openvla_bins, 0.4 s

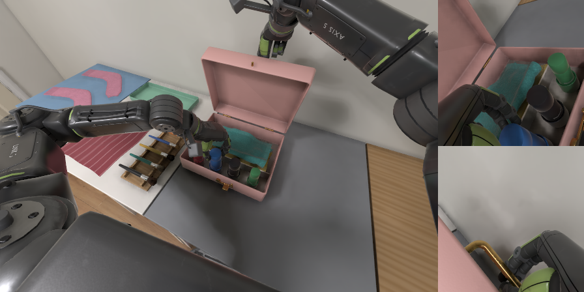R 132 -237 508, 0 63 78, 13 -77 62, 0, tips 16 42 122, 24 54 124, 6 52 123, -10 43 56, -22 42 51. L -9 24 530, 2 63 78, -87 39 -29, 33, tips 16 -20 124, 25 -68 125, 6 -68 125, -10 -43 56, -22 -42 51. Base. Head 19 52. Camera 534, 0 -62 -78

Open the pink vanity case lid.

128 120 117 128 128 128 93 127 109 129 128 140 129 128 140 129 128 126 133 128 127 131 128 107 102 128 128 128 161 127 137 128 128 116 128 128 116 128 128 130 132 128 129 132 128 128 128 128 128
